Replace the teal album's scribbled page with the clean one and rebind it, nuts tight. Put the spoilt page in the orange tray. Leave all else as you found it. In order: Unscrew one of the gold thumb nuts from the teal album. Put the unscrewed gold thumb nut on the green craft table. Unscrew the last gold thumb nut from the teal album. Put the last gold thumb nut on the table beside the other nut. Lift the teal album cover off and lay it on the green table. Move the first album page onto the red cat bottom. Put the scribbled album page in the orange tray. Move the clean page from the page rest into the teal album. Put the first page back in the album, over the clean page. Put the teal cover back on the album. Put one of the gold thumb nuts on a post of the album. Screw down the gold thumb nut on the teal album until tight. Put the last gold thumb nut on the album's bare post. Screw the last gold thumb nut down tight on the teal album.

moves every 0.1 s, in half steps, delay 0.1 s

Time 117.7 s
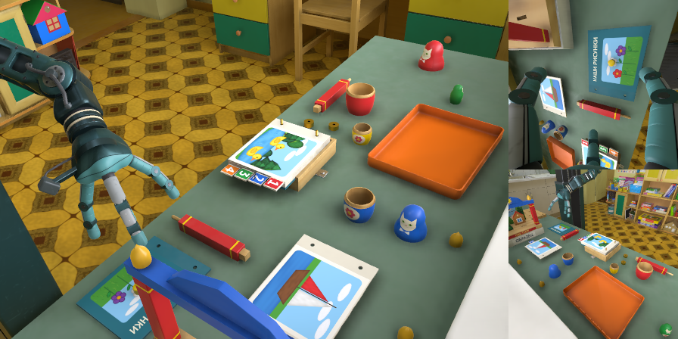C539 R443634388531591472467538586148t500415653i573542652m427542652e366568451

B555500500
B561500500
R502500501 B566500500
B569500500
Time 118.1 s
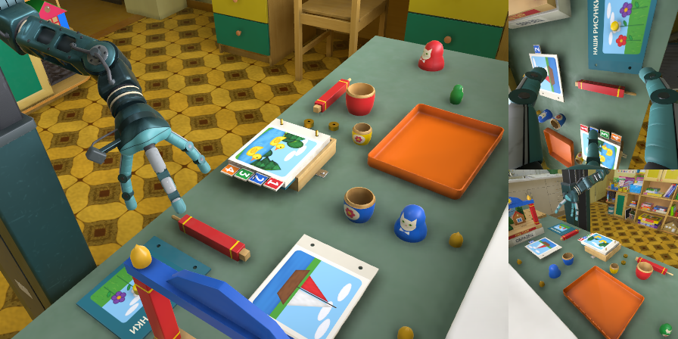C539 R455634404531591472467538586148t500415653i573542652m427542652e376568465

B572500500
B572500500
B571500500
B568500500
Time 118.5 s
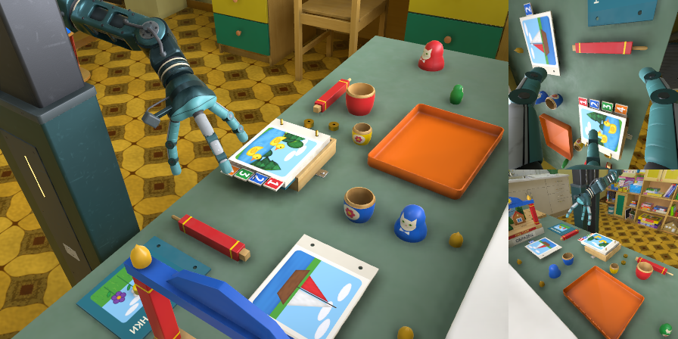C539 R473634428531591471467538586148t500415653i573542652m427542652e394568489

B565500500
B559500500
B552500500
B543500500
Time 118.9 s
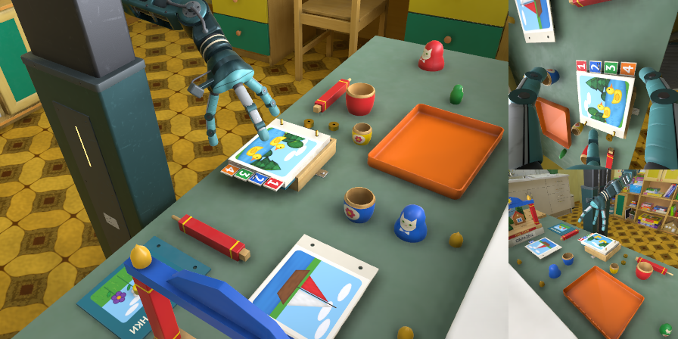C539 R491634452531591471467539586148t500415653i573542652m427542652e413568514

B535500500
B525500500
B515500500
hold
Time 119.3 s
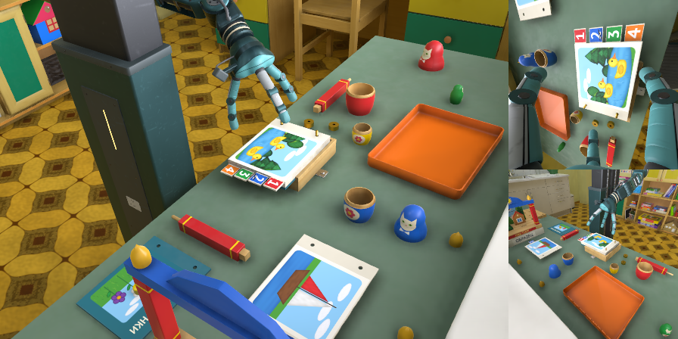C539 R499634463531591471467539586148t500415653i573542652m427542652e419568523

hold
hold
hold
hold
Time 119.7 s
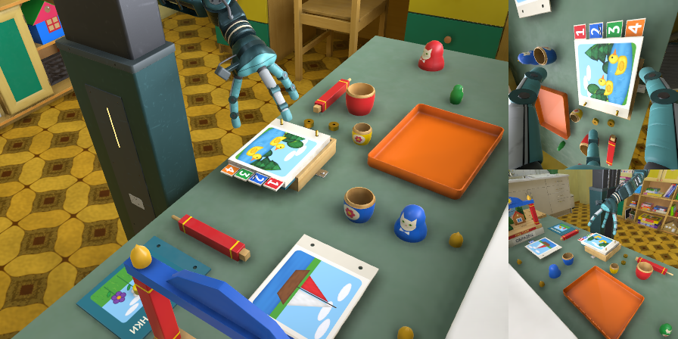C539 R499634463531591471467538586148t500415653i573542652m427542652e419568523

hold
R502504501503500504500
R504508497509500509500
R507514495516500517500
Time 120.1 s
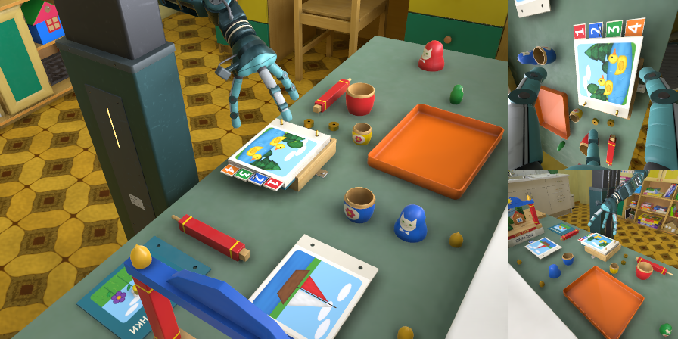C539 R499634463530591472466538586148t500415653i573542652m427542652e420568523

R512522494522500524500
R518532495526500528500
R522538495528500529500
R522536495524498525500
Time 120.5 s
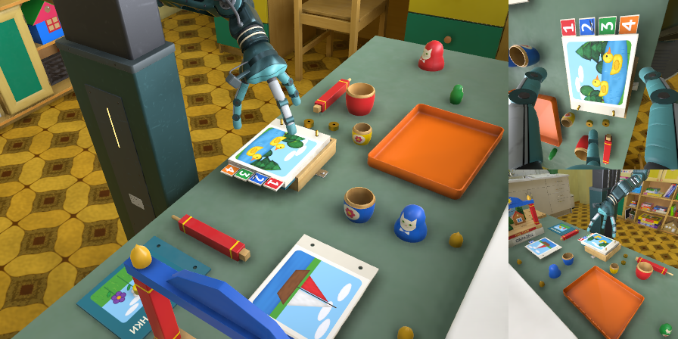C539 R501639462516598485462520590148t500415653i573542652m427542652e430572520

R519530494519498520500
R513524495512500512500
R509518495505500507500
R504510500
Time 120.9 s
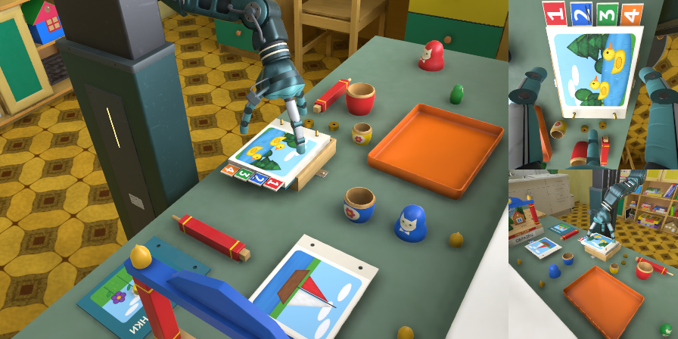C539 R505646462501600500460500592148t500415653i573542652m427542652e443576512

R503502499500500500500
hold
hold
hold
hold
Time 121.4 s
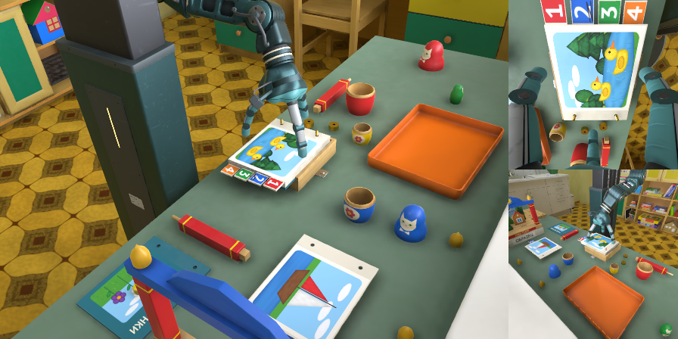C539 R505647461500600500460500592148t500415653i573542652m427542652e443576512

Rt500496498i503502498m497502498
Rt500488493i511506494m489506494
Rt500481486i517510488m483510488
Rt500481485i518511487m482510487
Ri513507490m487507490
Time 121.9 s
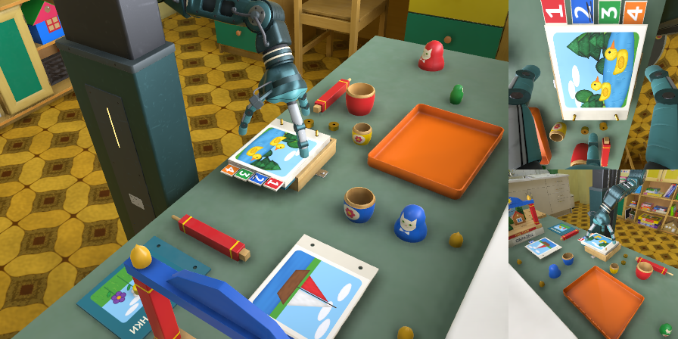C539 R505647461500600500460500592148t500404646i582547648m418547648e443576512

Ri507504494m493504494
hold
hold
R497508501t500505504i498499501m502499501
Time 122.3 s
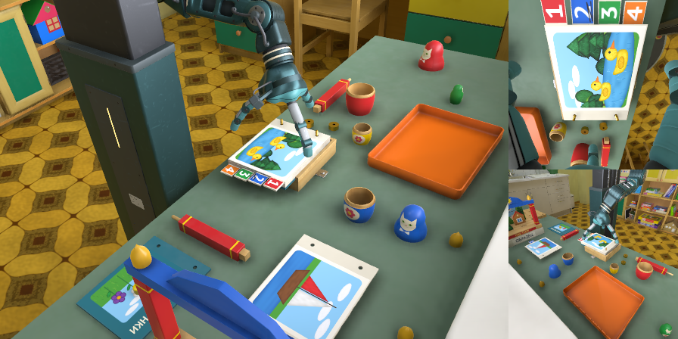C539 R505647461500600500460500592148t500392635i594554638m406554638e443576512

R496518500t500503502i498499501m502499501
R493530501t500505503i495497504m505497504
R494538499t500502502i497498502m503498502
R496536500t500501501i496498503m504498503
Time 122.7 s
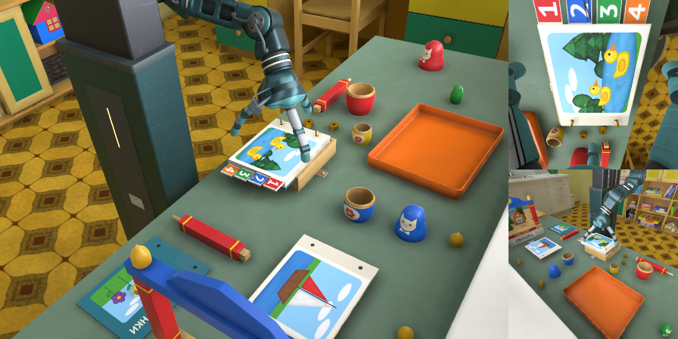C539 R504652461500600500460500592148t500397639i591552640m409552640e444576512

R497530501t500498500i499500500m501500500
R497520501t500501500i498499501m502499501
R500514500t500505503i493496504m507496504
Rt500501500i501500499m499500499
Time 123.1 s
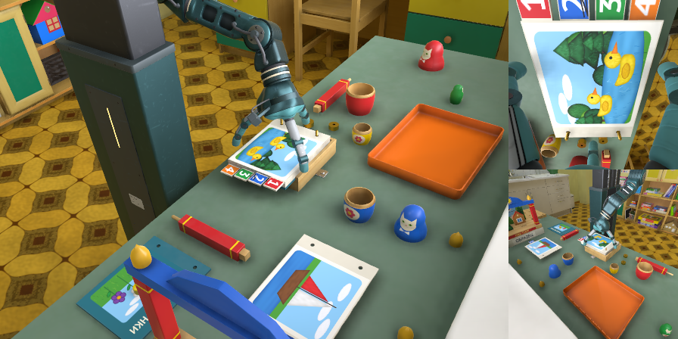C539 R503657461500600500460500592148t500397639i589551641m411551641e444576512

Rt500499500
hold
Rt500504504i494497505m506497505
Rt500510508i490494508m510494508
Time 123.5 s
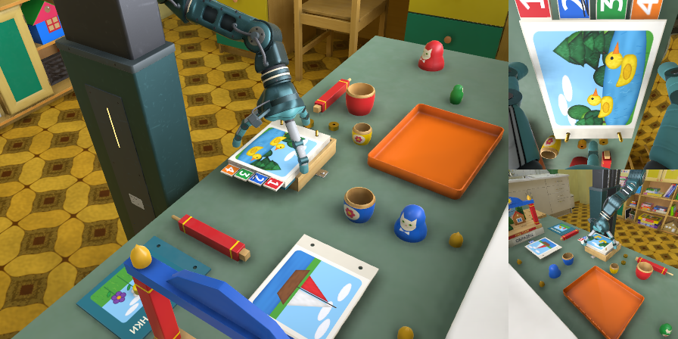C539 R504657461500600500460500592148t500397640i589551640m411551640e445576511

Rt500512509
Rt500512507i490494507m510494507
Rt500500499i497498502m504498502
Rt500502500i491495504m509495504
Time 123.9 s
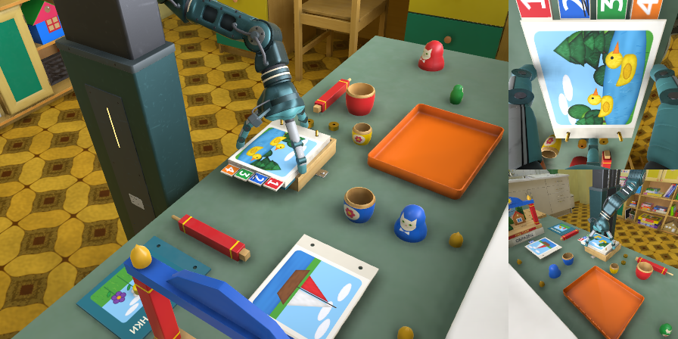C539 R504657461500600500460500592148t500406647i582547647m418547647e445576511

Rt500507502i485491506m514492506
Rt500510503i484491506m515492506
hold
Ri486492506
Rt500509504
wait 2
R498496499
R498492499
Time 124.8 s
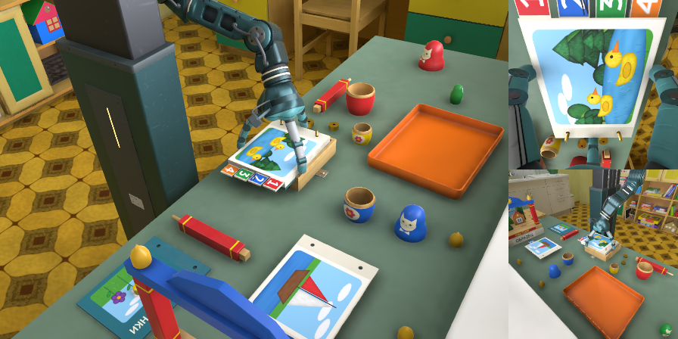C539 R504657461500600500460500592148t500406646i581547647m420546647e445576511

R498482499
R500472500
R500460500
R500452500
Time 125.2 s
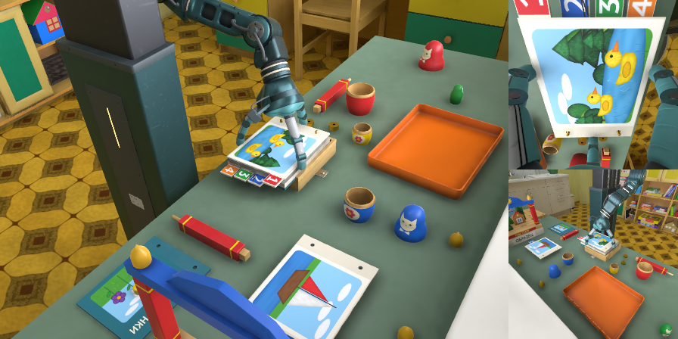C539 R503653461500600500460500592148t500406646i580546647m421546648e443576512

R500454500t500510504i486491506m511493505
R500466500
R500482500
hold
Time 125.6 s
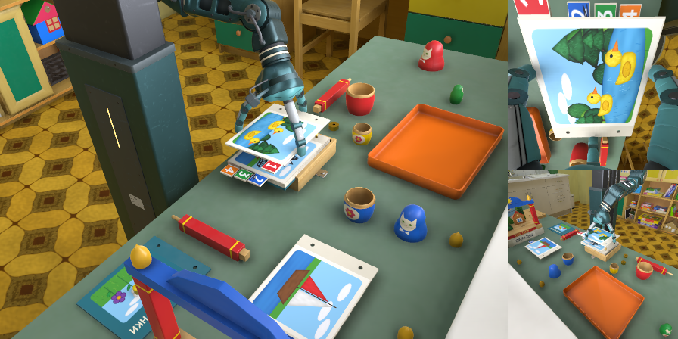C539 R503645461500600500460500592148t500406646i580546647m421546648e442576513

hold
Ri487491506
R502498501i487491506
R507496508i487491506
R517492515i487491506m511493505
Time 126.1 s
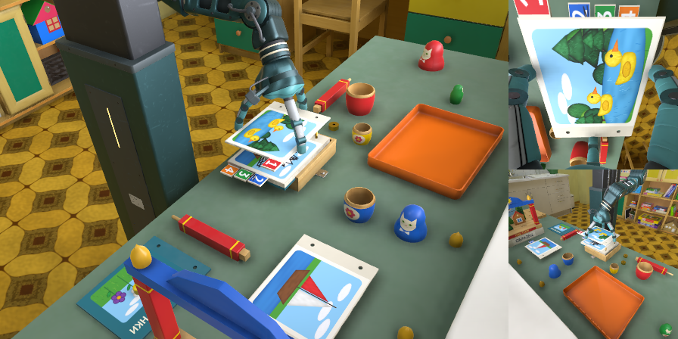C539 R504644462500600500460500592148t500406646i580546647m421546648e442576513

R533486529i487490506m510493505
R546480542i487490506
R561476557t501511504i487490505
R572474566t501511504i487490505
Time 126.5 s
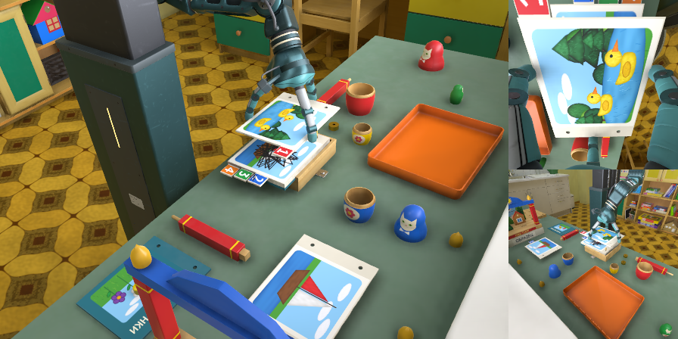C539 R511641469500600500460500592148t500406646i580546647m420546648e443576511

R576476572t501511504i488490505m510493504
R575482574t501511504i487490506m510493504
R577488575t501511504i487490506m510493504
R579496576t501511504i487490506m510493504
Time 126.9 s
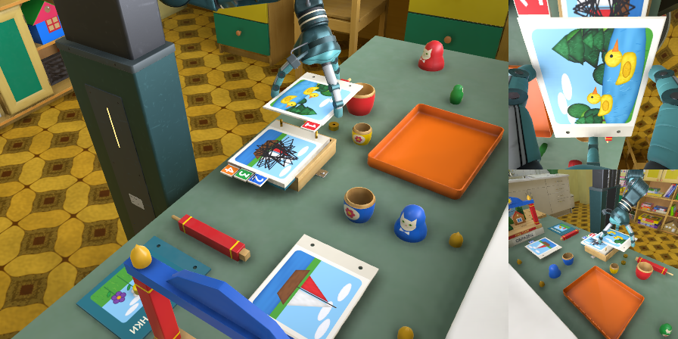C539 R526637484500600499460501592148t500406646i580546647m421546648e452577506

R576504577t501511504i487490506m510493504
R576510577t501511504i487490506m510493504
R575518574502502501500t501511504i487489506m510493504
R572526571t501511505i487489507m510493505
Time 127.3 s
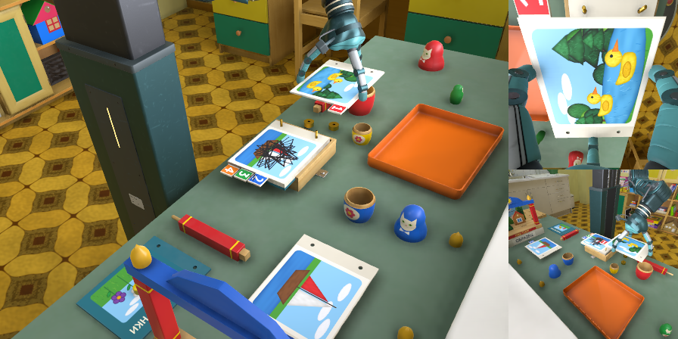C539 R542638500500600499460501592148t500406646i580546647m421546647e468575508

R564536565t501511505i487489507m510493505
R554542558t501511505i487489507m509493505
R542542542501502498500t501511504i488489506m509493505
R528538529t501511504i488489505m509493504
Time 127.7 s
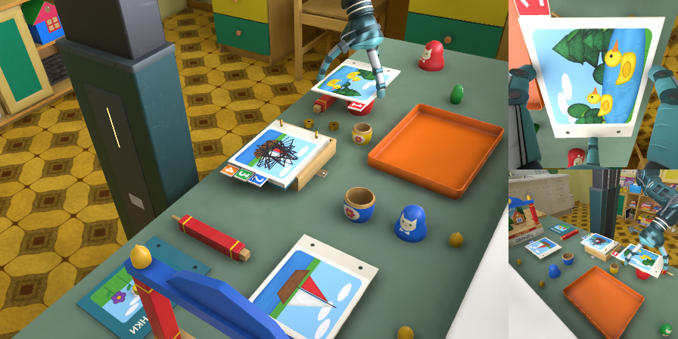C539 R556647514500600500461500592148t500406646i580546647m420546647e488568515

R514530516t501511504i488489505m510493504
R505524507t501511504i488489505m509493504
R499518502t501511504i488489506m509493504
R498514499t501511504i488489506m509493504
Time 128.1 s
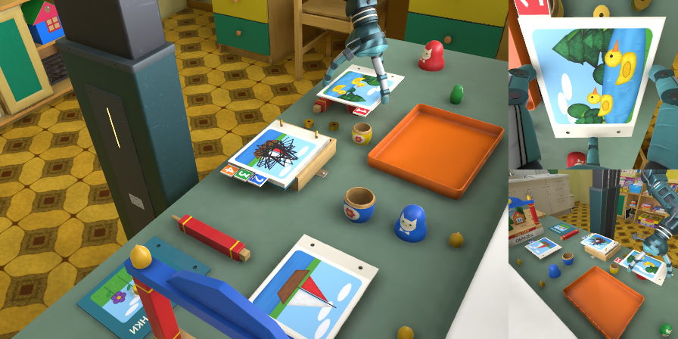C539 R558652516500600500462500592148t500406646i580546647m421546647e493566517

R500510500t501511504i488489506m509493504
Rt501508504i491491505m507495504
R500502500t500503501i497497502m502498501
Rt500499500i501500500m499500500
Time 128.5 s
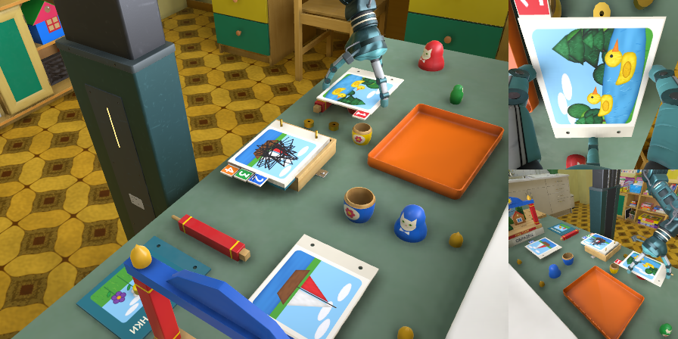C539 R558654516500600500462500592148t500406646i581547647m420546647e495565517

Rt500499499i501501499m499501499
Rt500498499i501501499m499501499
Rt500498498i502501498m498501498
Rt500494495i505503496m495503496
Rt500493495i506504495m493504495
Rt500495496
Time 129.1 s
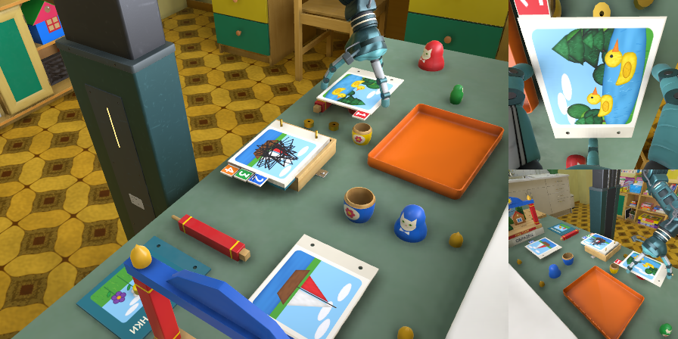C539 R558654516500600500462500592148t500400642i585549643m416548644e495565517

Rm496502497
hold
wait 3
R500494500
R500486500m499501500
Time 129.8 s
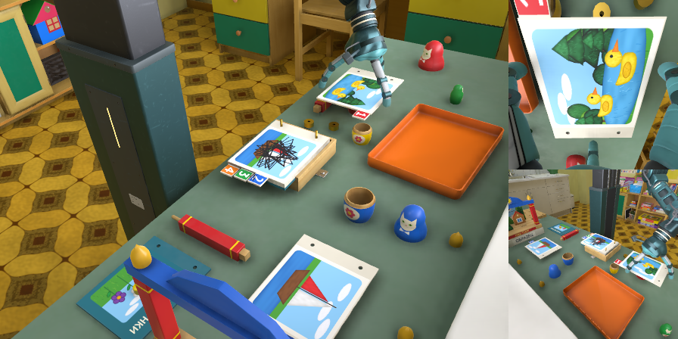C539 R558654516500600500462500592148t500397639i589551640m411551641e495565517

R496474494499500497500
R489464486499500493500
R477454469497502488500
R466448455496502480500
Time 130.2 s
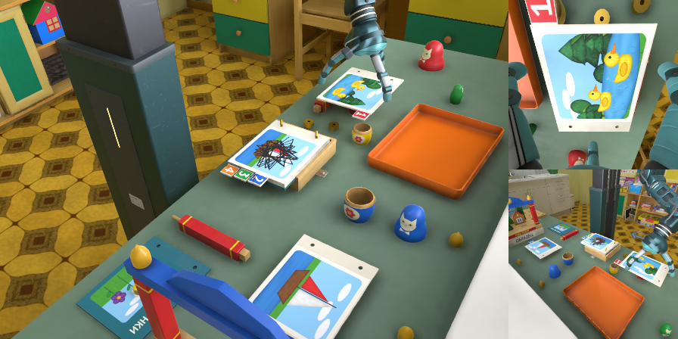C539 R557649515503600500462501592148t500397639i589551640m410552640e489568515

R455446438496502471500
R445448426496504467500
R440452422494504466500
R436456420492504467500
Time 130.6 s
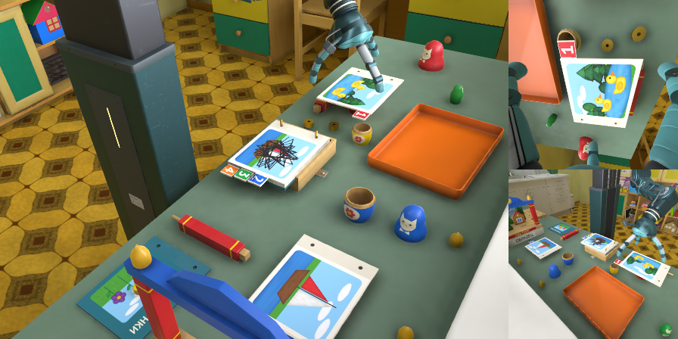C539 R549638503521598497465510593148t500397639i589551640m410552640e467575509

R434464421490506475500
R430472424490506484500
R428488427492504498500
R426506433495502511500
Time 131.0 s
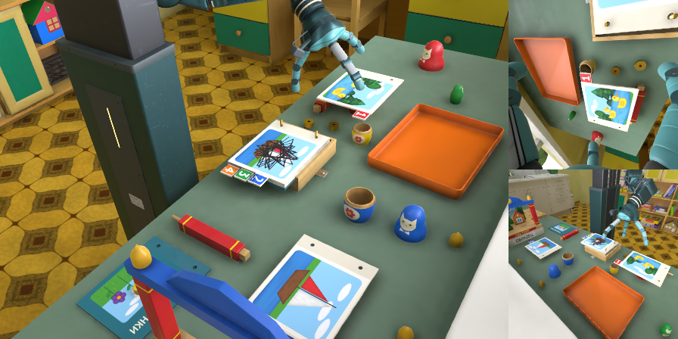C539 R536630486538592491471521593148t500397639i589551640m410552640e444576506

R426526437500498522500
R426542442504496529500
R427554445507494532500
R430558448509494531500
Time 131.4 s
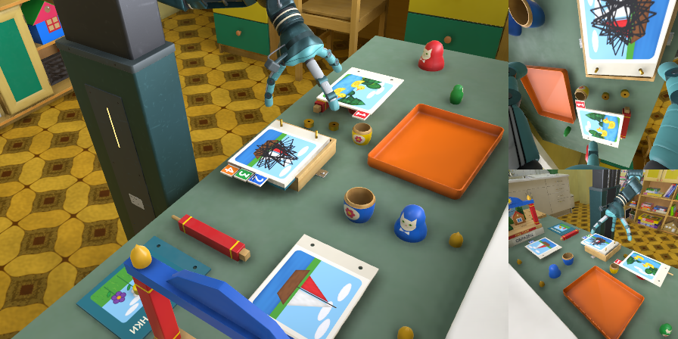C539 R521634473525596491467517593148t500397639i589551640m410552640e436575510

R438552454510494529500
R447544463508494524500
R461532475505496518500
R475520483503498512500
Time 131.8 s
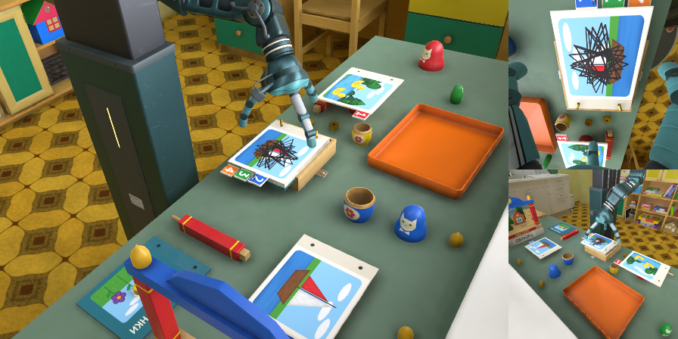C539 R506646463504600499460502592148t500397639i589551640m410552640e442576513

R488510492
hold
hold
hold
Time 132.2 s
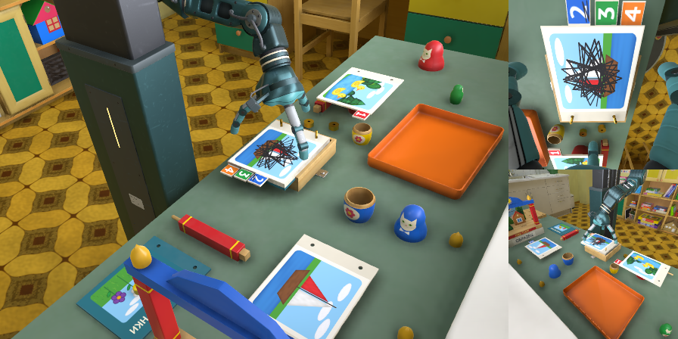C539 R503648461500600500460500592148t500397639i589551640m410552640e443576513

R500508500
R500518500
R501530498
R499536497
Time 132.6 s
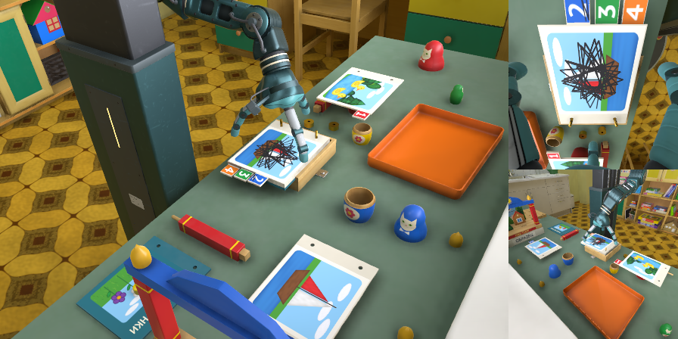C539 R503650461500600500460500592148t500397639i589551640m410552640e443576513

R498536499
R500530500500498500500
R500520500
R500512500
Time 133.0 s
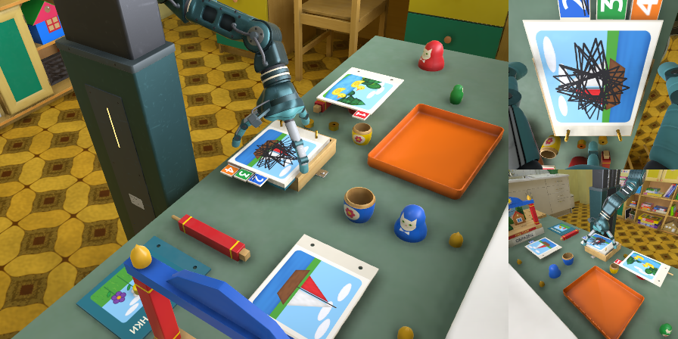C539 R503658461500600500459500591148t500397639i589551640m410552640e445576511

hold
hold
hold
Rt500505504i495497504m504498502
Rt500510508i490494508m509495506
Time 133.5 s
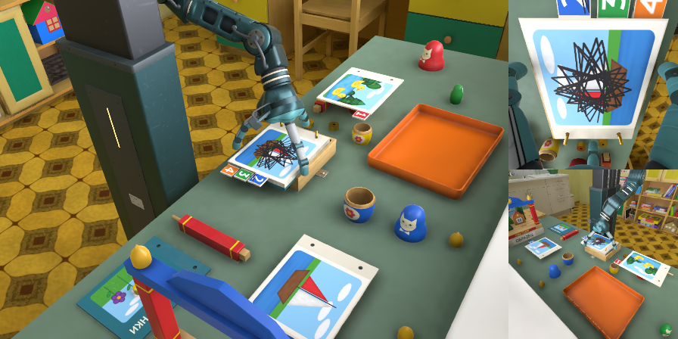C539 R503658461500600500459500591148t500397639i589551640m410552640e445576511

Rt500511508i489494508m509495507
Rt500510507i490494508m510494508
Rt500510506i501500499m509495507
Rt500501499i494497502m504498501
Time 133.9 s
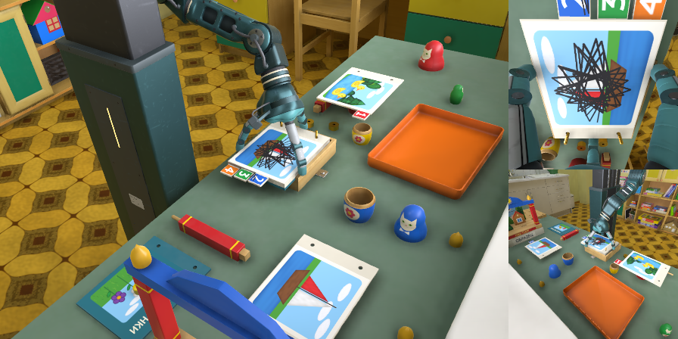C539 R504658461500600500459500591148t500406647i583548647m418547647e445576511

Rt500504501i488493505m508495503
Rt500507502i482490508m513493504
Rt500509503i484491507
Rt500511504i484491507m513493505
hold
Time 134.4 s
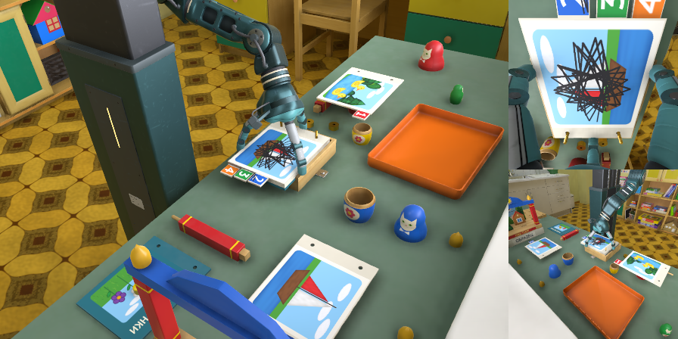C539 R503658461500600500459500591148t500406646i581547647m420546647e445576511

Ri484490507
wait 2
R500498500
R500494500
R500488500
R500476500
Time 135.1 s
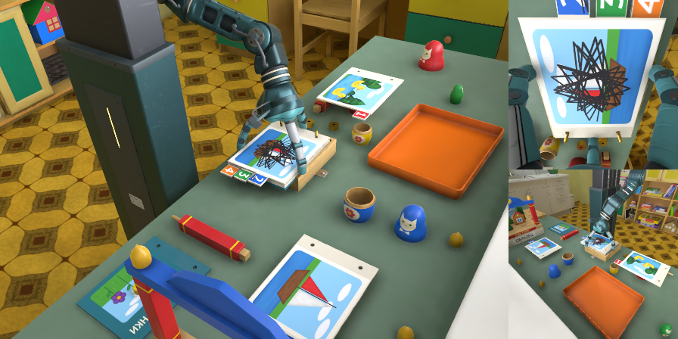C539 R503657461500600500459500591148t500406646i580546647m420546647e445576511

R500466500
R498458499i485490507m510494505
R498454499i485490507
R500456500t501511505i485489507
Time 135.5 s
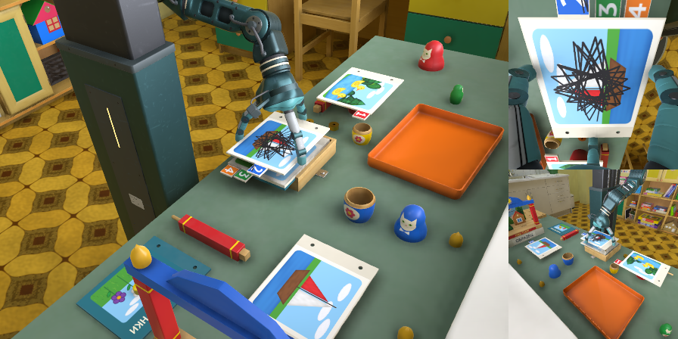C539 R503649461500600500459500591148t500406646i580546647m420546647e443576513

R502468501t501511505i485489507
R502480501t501511505i485489507
Rt501511504i485489506
Rt501511504i485489506
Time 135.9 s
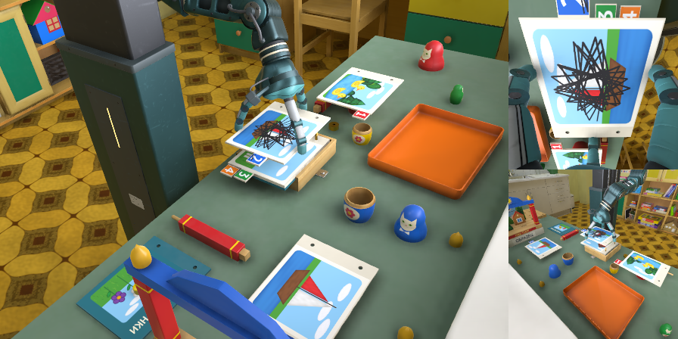C539 R504644461500600500459500591148t500406647i580546647m420546647e442576513

Rt501511504i486489506
Rt501511504i486489506
R503498495t501511504i486489506m510494504
R510496489500502500500t501511504i486489506m509494504
R523490480t501511505i486488507
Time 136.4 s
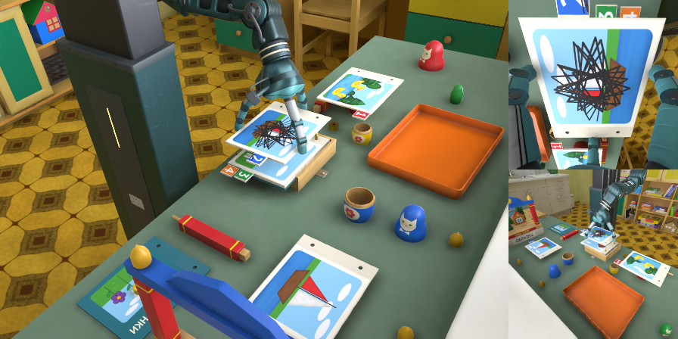C539 R504644460500600500459500591148t500406646i580546647m420546647e443576513

R535484468500502500500t501512505i486488507
R549480455500502500500t501512505i486488507
R561478443500504500500t501511504i486488506m509494504
R569478436500504500500t501511504i486488506m509494504
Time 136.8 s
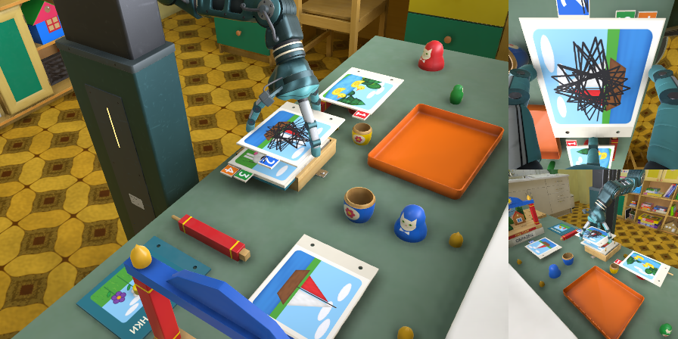C539 R514640452500600500461500592148t500406647i581546647m420546647e453577506

R573480433500504500500t501512504i486488506m509494504
R566486437500504500500t501512504i486488506m509494504
R556490445498504499500t501512504i486488506m509494504
R541494457t501512505i486487507m509494504
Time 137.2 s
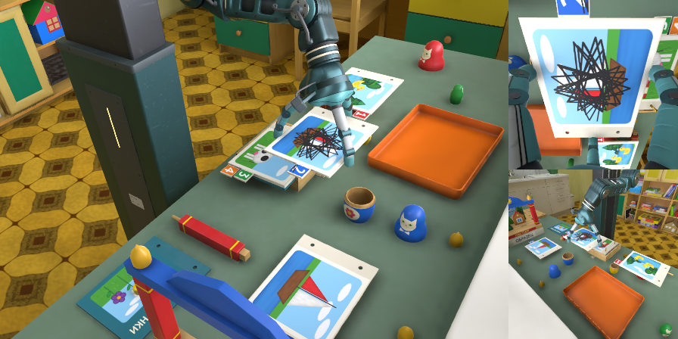C539 R527637439500600500464500593148t500406646i580546647m420546647e468574495

R527494471498502499500t501512505i486487507m508494504
R517496484t501512505i486487507m508494504
Rt501512505i486487507m508494504
Rt501512505i486487507m508494504
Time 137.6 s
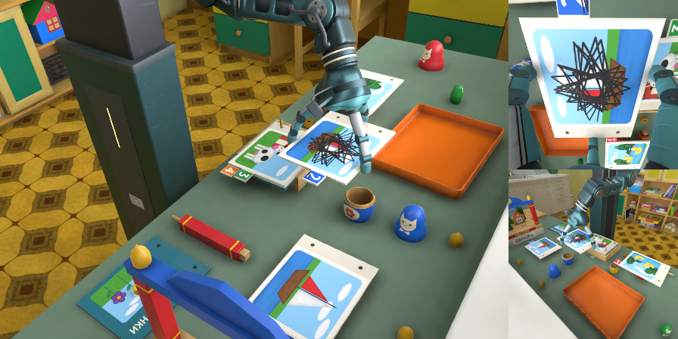C539 R532637435500600500465500594148t500406647i581547647m420546647e473573491

Rt501512505i486487507m508494504
Rt501512505i486487507m508494504
Rt501512505i486487507m508494504
Rt501512505i486487507m507494504
Rt501512505i486487507m507495504
R500498500t501512505i486487507m507495504e500508500
Rt501512505i486487507m508494504e500514500
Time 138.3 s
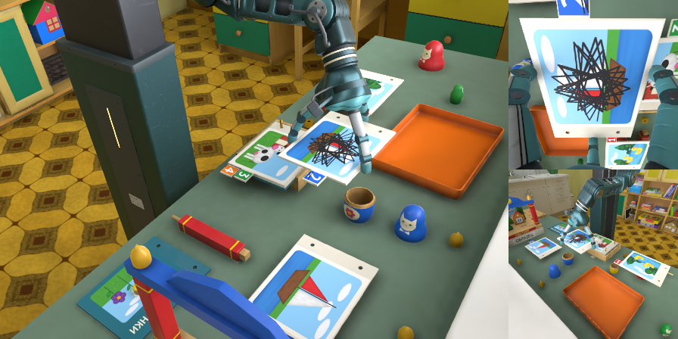C539 R531637435500600500465500594148t500406647i581547647m420546647e473573491

Rt501512504i486487506m507494503e500522500
Rt501512504i486486506m507495503e500524500
Rt501512504i485486506m507495503e500530500
Rt501512505i486487507m507495504e501534498
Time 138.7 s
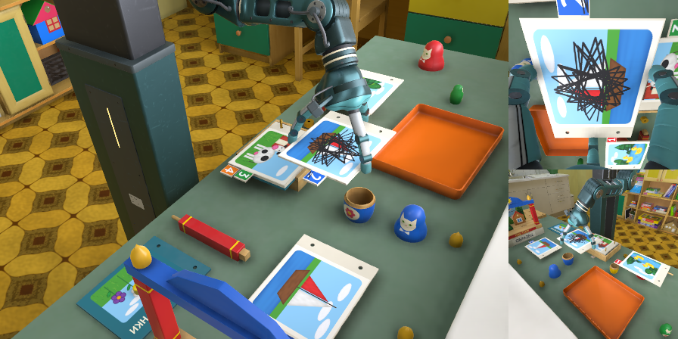C539 R532637435500600500465500594148t500406647i580546647m420546647e472577491

Rt501512505i486487507m507495504e503538499
Rt501512505i486487507m507495504e504540497
Rt501512505i486486507m507495504e504540495
R500498500t501512504i486486506m507495503e507540495
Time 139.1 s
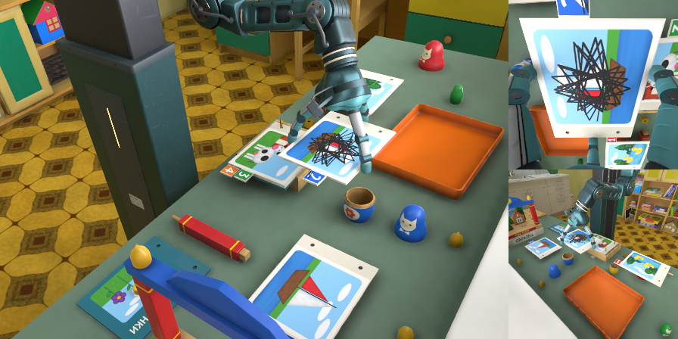C539 R531637435500600500465500594148t500406647i580546647m420546647e473587491

Rt501512504i486486507m507495503e507540495
Rt501512504i486486507m506495503e508540493
Rt501512505i486486507m506495504e510540494
Rt501512505i486486507m506495504e511538492
